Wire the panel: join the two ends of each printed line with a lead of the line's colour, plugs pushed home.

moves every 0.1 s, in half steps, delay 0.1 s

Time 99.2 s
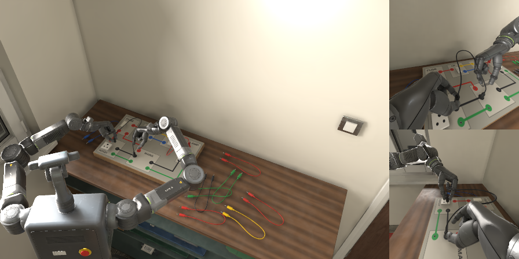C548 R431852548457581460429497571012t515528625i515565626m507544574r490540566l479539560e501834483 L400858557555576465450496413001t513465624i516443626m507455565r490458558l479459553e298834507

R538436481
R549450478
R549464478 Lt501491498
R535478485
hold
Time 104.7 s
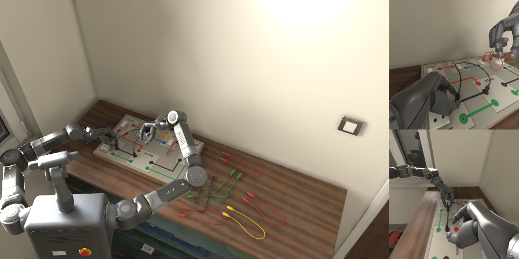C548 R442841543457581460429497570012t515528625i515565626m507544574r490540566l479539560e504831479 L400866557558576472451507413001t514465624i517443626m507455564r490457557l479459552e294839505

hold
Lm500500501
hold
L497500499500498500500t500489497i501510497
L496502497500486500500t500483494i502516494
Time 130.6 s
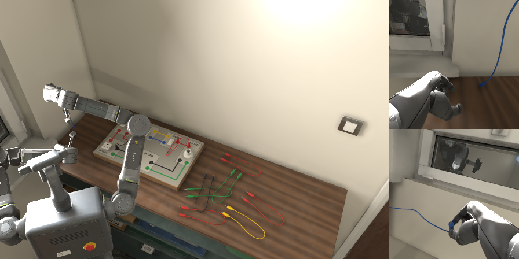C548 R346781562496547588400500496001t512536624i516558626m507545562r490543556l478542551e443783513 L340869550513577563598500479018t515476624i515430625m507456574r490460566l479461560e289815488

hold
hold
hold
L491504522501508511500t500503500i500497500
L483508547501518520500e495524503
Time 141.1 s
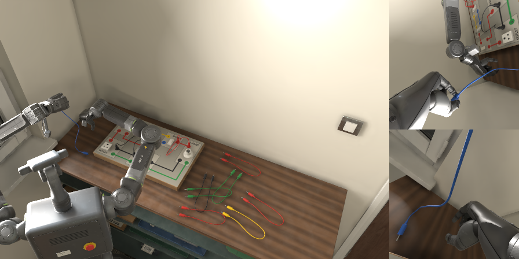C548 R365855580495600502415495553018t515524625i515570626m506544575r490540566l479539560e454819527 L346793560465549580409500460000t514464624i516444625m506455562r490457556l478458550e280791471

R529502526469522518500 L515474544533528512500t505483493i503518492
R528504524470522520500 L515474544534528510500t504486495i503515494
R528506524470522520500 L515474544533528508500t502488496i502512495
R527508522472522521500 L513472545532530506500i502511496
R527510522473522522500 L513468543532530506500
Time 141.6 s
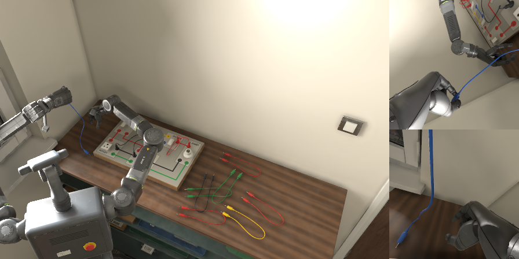C548 R371857585477595479427497568018t515524625i515570626m506544575r490540566l479539560e456824527 L351786572482524596402500482001t516465624i516444625m506455562r490457556l478458550e279798475

R527510522474522524500 L513466543531526504500t502487496i502513495e507526519
R527512522474524524500 L515458544523518502500t502488497i502512496
R526514521475524526500 L515450544
R526518521477522525500 L513446531
R522524518479520524500 L509452518t502488496i502513495
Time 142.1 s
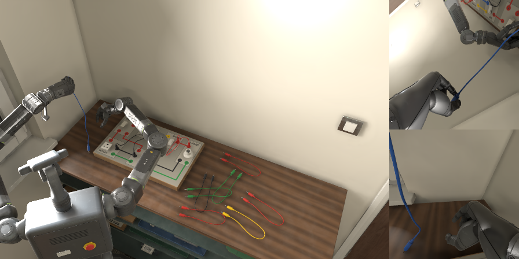C548 R376860590454582467441499581018t515524625i515570626m506544575r490540566l479539560e461832525 L355776582495509599400500495001t516465624i516444626m506455562r490457556l478458550e286799481

R507538510486514516500 L503482505
R494548501e500526500 L498512501
R487536496e493514504 L496524497
hold
hold
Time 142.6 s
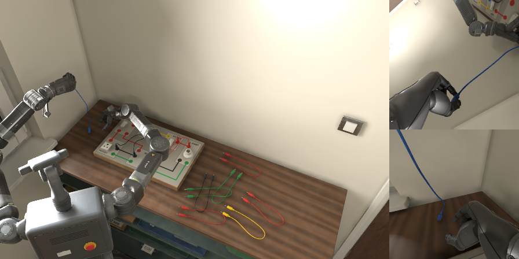C548 R376868592446576465446500584018t515524625i515570626m506544575r490540566l479539560e462837525 L355776584495509599400500495001t516466624i516444625m506455562r490457556l478458550e287800481

hold
hold
hold
hold
R498496496 L496498496
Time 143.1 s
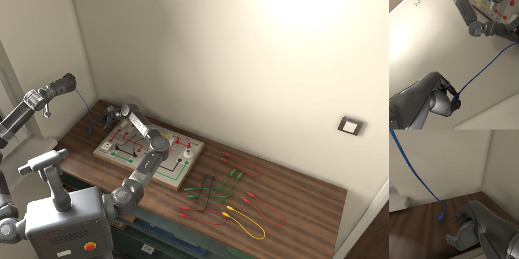C548 R376868592446576465446500584018t515524625i515570626m506544575r490540566l479539560e462837525 L356776584495509599400500495001t516466624i516444625m506455562r490457556l478458550e287800481

hold
hold
hold
R496506496492512497500t500498500i500502500
R491514496484522495500t500497500i500503500
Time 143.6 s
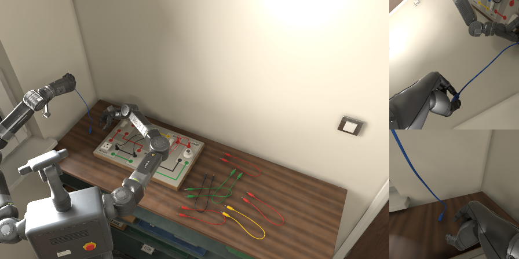C548 R376868592445576465448501585018t515523625i515570626m506544575r490540566l479539560e462837525 L355776584495509599400500495001t516466624i516444625m506455562r490457556l478458550e287800481

R488520495479530493500
R487518497479532495500
R485516496478534496500
R483514497478532496500
R480512496476532496500
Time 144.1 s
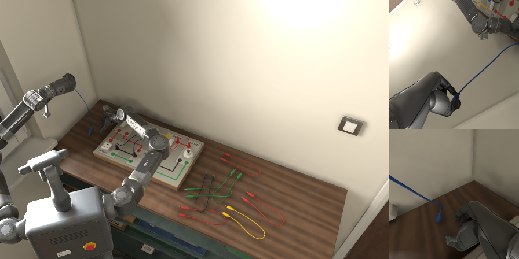C548 R373873591439572466471520594022t515521625i515573626m506544575r490540566l479539560e462834525 L355776584495509599400500495001t516466624i516444625m506455562r490457556l478458550e287800481

R479510497477532498500e483480506
R479506497476532501500
R479504497479532502500
R476504496479532502500
R473502496481528503500
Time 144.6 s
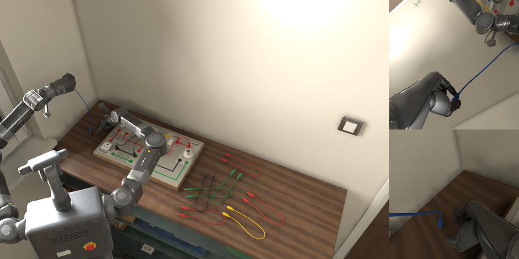C548 R368875592431566470496538593022t515521625i515573626m506544575r490540566l479539560e458830526 L355776584495509599400500495001t516466624i516444625m506455562r490457556l478458550e287800481

R468500498487518502500
R463498498494508501500
R473496500
R487496497
hold
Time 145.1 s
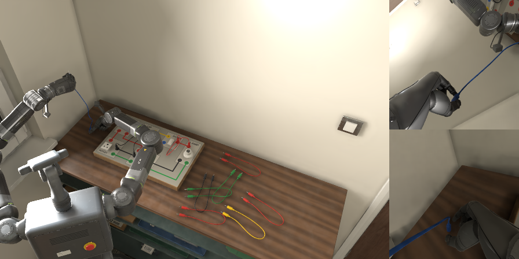C548 R361875592428563472503543590022t515521625i515573626m506544575r490540566l479539560e453829528 L355776584495509599400500495001t516466624i516444625m506455562r490457556l478458550e287800481

hold
hold
R492498497498504496500t500504500i499497500 Lt501488496
R484498499495506494500t500506499i500495499m500500499
R483496497495506494500t501514497i501487497m500500497r500501498l500501498
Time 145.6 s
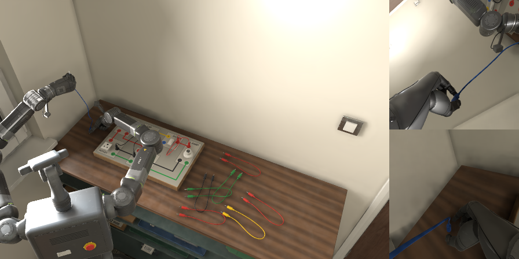C548 R361875592428564472505545589018t515524624i515570625m506544574r490540566l479539560e452828528 L356776584495509599400500495001t515466624i516444625m506455562r490457556l478458550e287800481

Rt500504500i500496500m500499500r500501500l501500500
Rt500501501i500499501m500500501l500500501
Rt499499501i499500501r500500501
R501498497t500503500i500496500
Rt500504500
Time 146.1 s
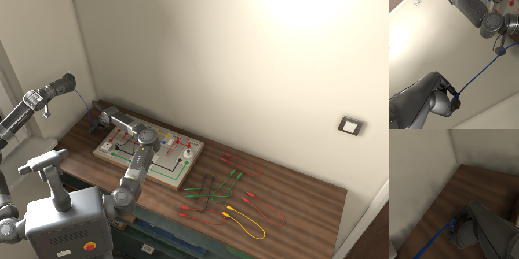C548 R360875592429564472507546589009t515530624i515564625m506544574r490541566l478539560e450827529 L355776584495509599400500495001t515466624i516444625m506455562r490457556l478458550e287800481

Rt500504500i500496500
Rt500503500i500496500
Rt500504500i501496500
Ri501496500
Rt500505498i501494498l501500499
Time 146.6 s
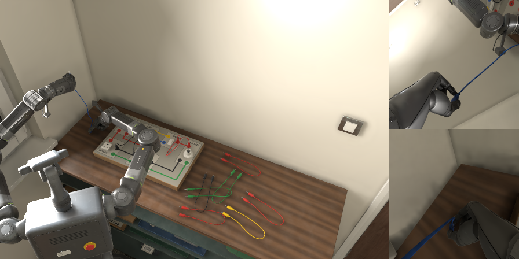C548 R360875592429564472507546589002t515534625i516559626m506544574r490541566l478539560e450828529 L355776584495509599400500495001t515466624i516444625m506455562r490457556l478458550e287800481

Rt501515494i502484494m500500497r500500497l501500497
Rt503525489i504476488
Rt503526489i505475488m500500497r500500497l501500497
Rt503526489m500500497r500500497l501500497
Rm500500497
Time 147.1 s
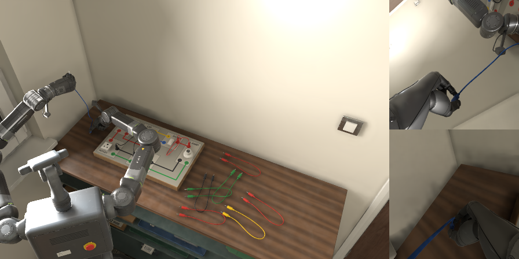C548 R360875592429564472507546589000t515536624i516557625m506544570r490540562l479539556e450828529 L355776584495509599400500495001t515466624i516444625m506455562r490457556l478458550e287800481

Rm500500497r500500497l500500498
Rm500500497r500500497l500500498
hold
R502486499500498500500t504526489m500500497r500501497l500501498 L496510496
R508464503 L488532495e479514493
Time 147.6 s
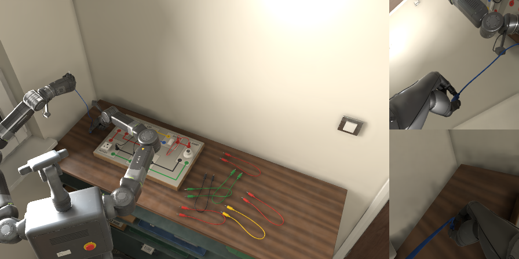C548 R360875592429564472507546589000t515536624i516557625m506544566r490540558l479540553e450827529 L355777584495509599400500495001t515466624i516444625m506455562r490457556l478458550e287800481

R512448505502492495500m500500497 L479554493496500500500
R513444507505482488500 L475560490486498498500
R509450504509472482500m500501498r499501499l500501499 L475562490478496496500
R507454505511466481500 L476562492473494496500
R507456505512466480500 L476562492472494494500
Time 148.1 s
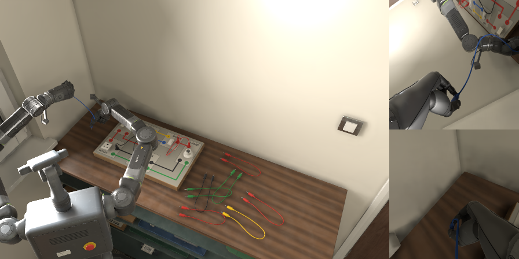C548 R363864594440572465497542591000t515536624i516557625m507545563r490542556l478541551e447823529 L350791582493521598400501492001t515466624i516444625m506455562r490457556l478458550e281804480

R506456504514466479500t503526489i505475488r500502499 L478560491470494495500
R506454504514466479500e453472504 L478562491470494493500e492510497
R506456504514466479500e454470498 L477560489472494494500
R506454504517468480500 L477560489472494494500
R505456502517468480500 L479560488471496492500
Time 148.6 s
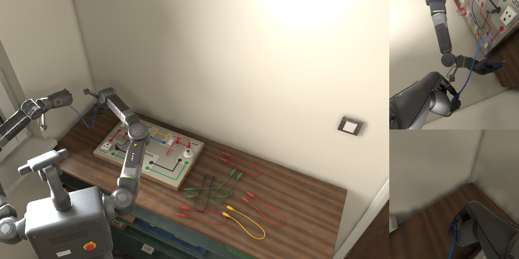C548 R366855595464584460477533592000t515536624i516557625m507545563r490543556l478541551e438816530 L345807581490543590401503487001t515466624i516444625m506455562r490457556l478458550e278807479

R507456501518468482500 L480562488471496492500
R507456501518466482500 L480564488471494492500
R507456501520468481500 L482562487471494492500
R507456501521468483500 L484562486471496492500
R509454500521468485500 L485562488471496492500e494522501
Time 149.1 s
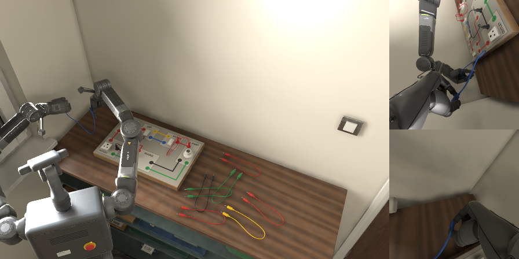C548 R368845596487594467458524587000t515536624i516557625m507545563r490543556l478541551e430811529 L340823578490564576402506482001t515466624i516444625m506455562r490457556l478458550e275812479

R508456498521468485500 L488562486473496491500e498518505
R508454498524470486500 L491564487473496491500e498522505
R508454498524470486500 L495564485473496491500e498528505
R510456497525470487500 L497568486470496490500e502532508
R510456497523470488500 L503566487472496489500e506528513
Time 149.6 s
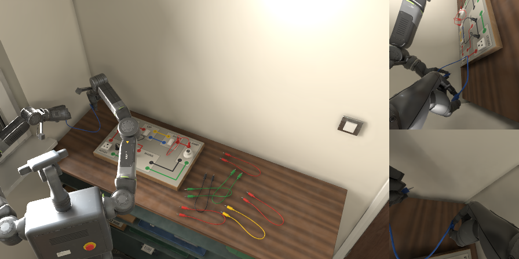C548 R371836597505599485439515578000t515536624i516557625m507545563r490543556l478541551e429805527 L338840574493580560403509477001t515466624i516444625m506455562r490457556l478458550e275818480

R510454497526470489500 L508566489475496490500
R510454497527470491500 L515570490481498494500
R509452496528470493500 L517572494489498496500
R508454494528470493500e523482493 L519570493495500498500
R502452490526472494500e520480490 L520566495
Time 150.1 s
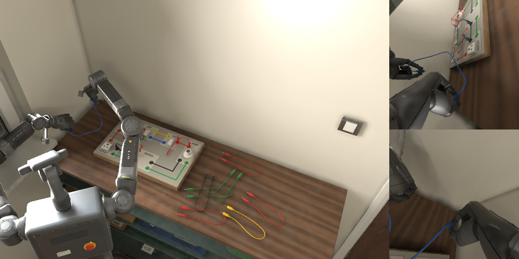C548 R373825598513599509422505562000t515536624i516557625m507545563r490543556l478541551e435801525 L341857573496588548404510474001t515466624i516444625m506455562r490457556l478458550e276825482

R496448487522476495500 L519558497
R479460481515484499500 L517554498
R460482473 L515548499
R456500475 L511542499e507516505
R473504482 L506540499
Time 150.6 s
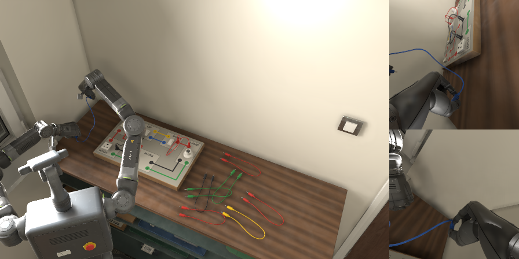C548 R368819595513597522415500553000t515536624i516557625m507545563r490543556l478541551e436798523 L345871572496588547404510474001t515466624i516444625m506455562r490457556l478458550e277831484

R492500493500500500500 L501538497
L501538497
L499530498t501494498i501506498
L499516498t499500500i500501500
Lt500501500i500499500
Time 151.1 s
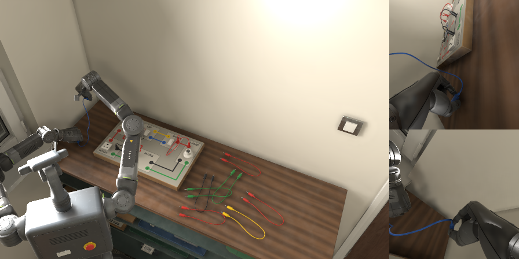C548 R367819594513597522415500553000t515536624i516557625m507545563r490543556l478541551e436798523 L346879573496588548404510474002t515467624i516444626m506455562r490457556l478458550e277835484

Lt500501500i500498500
Lt501502500i500498500
Lt500502500i499497500
R501498497 Lt500506500i499493500m500501504r500502504l501502502
Lt500507500l501502505
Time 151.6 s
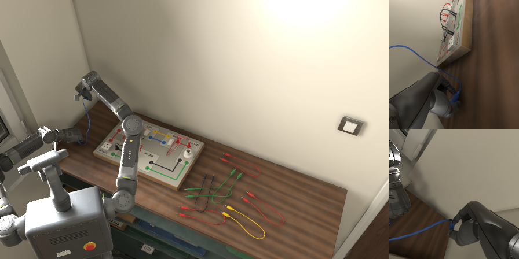C548 R367819594513597522415500553000t515536624i516557625m507545563r490543556l478541551e436798523 L346879573496588548404510474007t515470624i515439626m506455563r490457556l478459551e277835484

Lt501507500m500501508r500502507l500501504
Li500498500m500500505r500500504l499499504
L501488497t501503500m500500503r500500504l500501504
L499474498m500500502r500500502l501501504
L501454497t501499501m500500504r500501503l501501503
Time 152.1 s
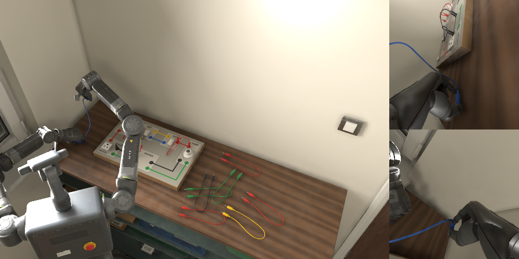C548 R367819594513597522415500553000t515536624i516557625m507545563r490543556l478541551e436798523 L346877573496588548404510474016t515476624i515434626m507457570r490459564l478461558e277834484

L501440497t500496500i500504499
L501430497t500489498i501510497m499500500r500500499l500500499e503464501
L501428497t500498500i500501500m500500501r500500501l500500501
L499442498t499500500i500496501m500500501l500500501
Lt500503501i499494501
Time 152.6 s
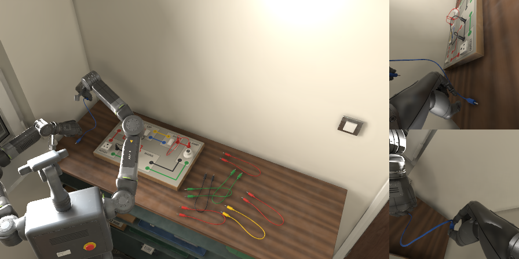C548 R367819594513597522415500553000t515536624i516557625m507545563r490543556l478541551e436798524 L346862572497588548404510474009t515471624i516437625m506457574r490460566l478461560e277827484

L499488498
hold
hold
hold
hold
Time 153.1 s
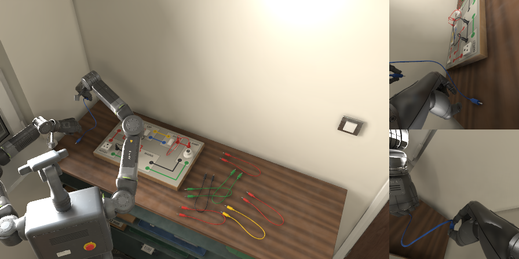C548 R367819594513597522415500553000t515536624i516557625m507545563r490543556l478541551e436798524 L346861573496588548404510474012t515473624i515435625m506456574r490460566l478461560e278826484

R502498495 L503498496
hold
hold
R501496497
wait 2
R497480495505498497500 L499488498493486499500t500504500i500495500
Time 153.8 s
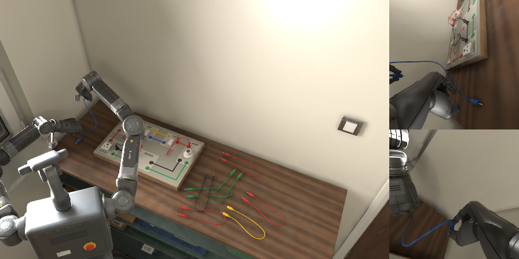C548 R367819594513597522415500553000t515536624i516557625m507545563r490543556l478541551e436798523 L346861572496588548404510474012t515473624i515435625m506456574r490460566l478461560e278826484

R494462492512494492500 L500480500485472496500
R489450487521488487500 L499472498481464494500
R486452485529484486500e496472487 L498474496480462492500
R482458482534482483500 L496476496482462491500
R481458480535482485500 L495478494481464489500
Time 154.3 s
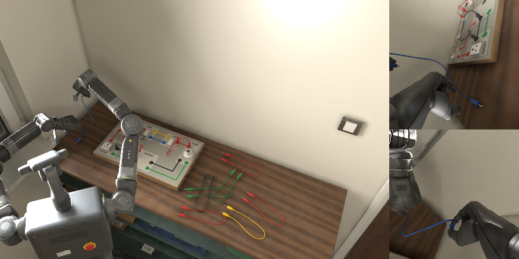C548 R365810593519591536411500546000t515536624i516557625m507545563r490543556l478541551e435792521 L346857572491593535413509451018t515476624i515430625m506457574r490460566l478461560e281818484

R478462478535482485500 L492480493481464489500
R476462479536480487500 L490480494482464487500e508472498
R475464477536480487500 L489480492484462486500
R478464478535480489500 L487480488484462486500
R477464476535482489500 L487482487486464485500
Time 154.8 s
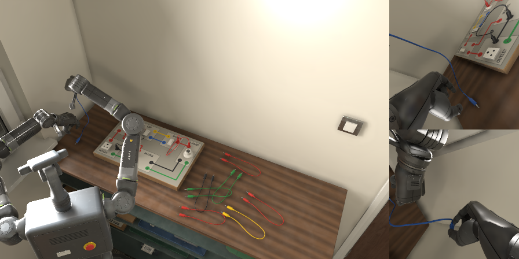C548 R360801589521574564405500532000t515536624i516557625m507545563r490543556l478541551e438789518 L343853570493598518433508426018t515476624i515430625m506457574r490460566l478461560e282812483

R478466478536482491500 L487484487487464484500
R476468479536482491500e513488489 L484488486487464484500
R476466479537482493500e513488489 L484490486487464484500
R476466479538482495500e513490491 L484490486489464483500
R476466479538480495500 L483490484490462480500
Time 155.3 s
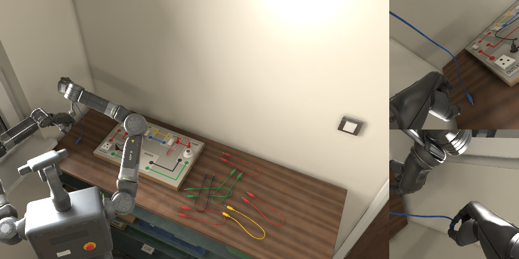C548 R354793586515550585402500517000t515536624i516557625m507545563r490543556l478541551e441786515 L340851567502600506458506409018t515476624i515430625m506457574r490460566l478461560e279808481

R479466481536480495500 L483492484492462479500
R479466481537480497500 L482494482495462480500
R480466483538482499500 L482494482495464480500e481488480
R482464482536482500500 L482494482496464479500
R483458484530484501500 L482498482496464479500
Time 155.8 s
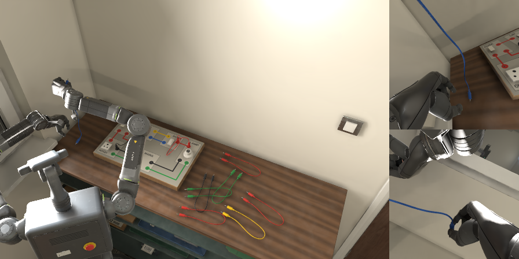C548 R348784582502522598400500502000t515536624i516557625m507545563r490543556l478541551e445787515 L337849564517598503489505401018t515476624i515430625m506457574r490460566l478461560e275806476

R484450486522488500500 L482498482498464479500
R487448488513494500500 L482500482501464479500
R491452491e486480489 L481502480501462479500
R495482494e492488493 L483502479503462479500
R500512496 L484502481503462479500
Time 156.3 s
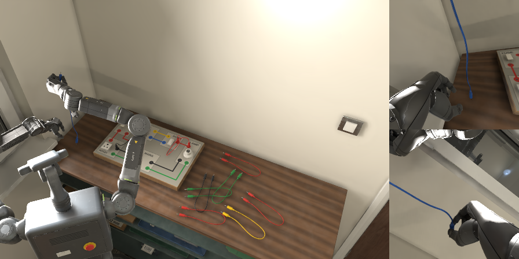C548 R345773580495508600400501495000t515536624i516557625m507545563r490543556l478541551e444784514 L333850560532594510520503402018t515476624i515430625m506457574r490460566l478461560e269805470

R502524499 L484504481505464479500
R503512501 L487506482506464481500e484498481
L486508480508464480500
L487508479508462480500
L487512482508462480500
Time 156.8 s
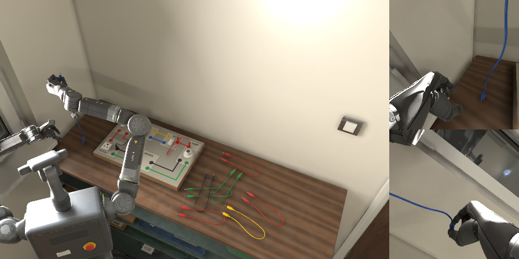C548 R345776580495509600400501495000t515536624i516557625m507545563r490543556l478541551e445785514 L329851557542587526548502412018t515476624i515430625m506457574r490460566l478461560e264806466

L490514485509462482500
L491518487512462483500
L497520490512464485500
L504534500508476489500e506518517
L512542510504488496500
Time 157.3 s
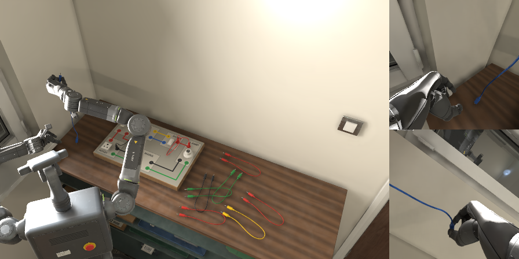C548 R345776580495509600400501495000t515536624i516557625m507545563r490543556l478541551e445785514 L327855554543578546572500431018t515476624i515430625m506457574r490460566l478461560e263810467

L510534511502496499500
L507516505
hold
hold
hold
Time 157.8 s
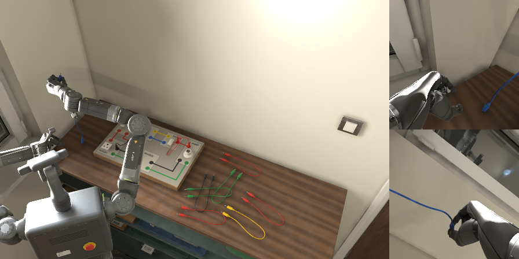C548 R345776580495509600400501495000t515536624i516557625m507545563r490543556l478541551e445785514 L329861556543577548574500433018t515476624i515430625m506457574r490460566l478461560e265812470

hold
hold
hold
hold
hold
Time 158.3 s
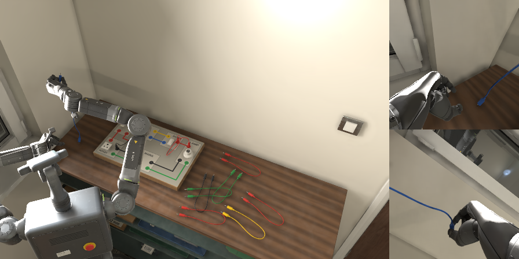C548 R345776580495509600400501495000t515536624i516557625m507545563r490543556l478541551e445785514 L329861556543577548574500433018t515476624i515430625m506457574r490460566l478461560e265812470

hold
hold
hold
hold
hold
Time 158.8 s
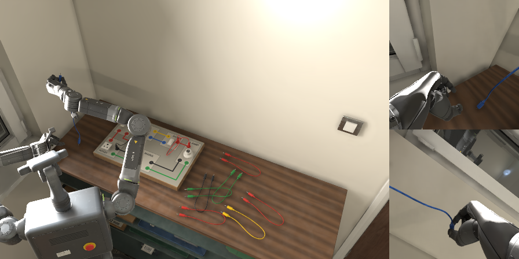C548 R345776580495509600400501495000t515536624i516557625m507545563r490543556l478541551e445785514 L329861556543577548574500433018t515476624i515430625m506457574r490460566l478461560e265812470

hold
hold
hold
hold
hold
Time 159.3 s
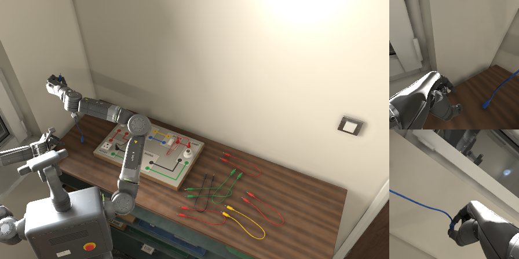C548 R345776580495509600400501495000t515536624i516557625m507545563r490543556l478541551e445785514 L329861556543577548574500433018t515476624i515430625m506457574r490460566l478461560e265812470

hold
hold
hold
hold
hold
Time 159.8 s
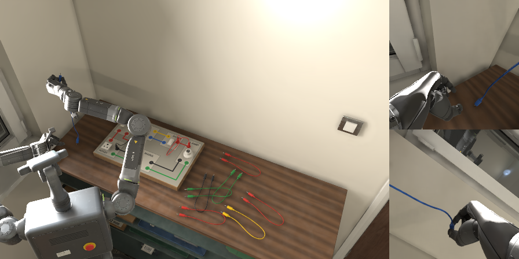C548 R345776580495509600400501495000t515536624i516557625m507545563r490543556l478541551e445785514 L329861556543577548574500433018t515476624i515430625m506457574r490460566l478461560e265812470

hold
hold
hold
hold
hold
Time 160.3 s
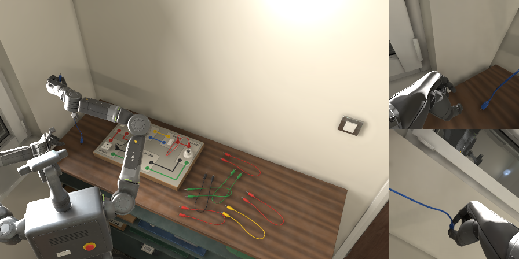C548 R345776580495509600400501495000t515536624i516557625m507545563r490543556l478541551e445785514 L329861556543577548574500433018t515476624i515430625m506457574r490460566l478461560e265812470

hold
hold
hold
R501512497
R501524497
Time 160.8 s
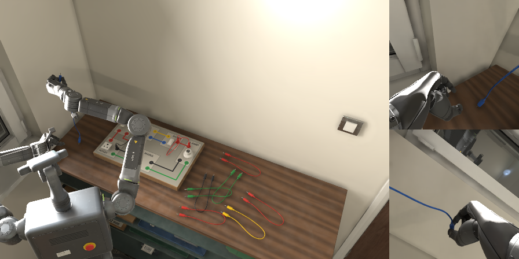C548 R345776580495509600400501495000t515536624i516557625m507545563r490543556l478541551e445785514 L329861556543577548574500433018t515476624i515430625m506457574r490460566l478461560e265812470

R501524497
hold
hold
hold
hold
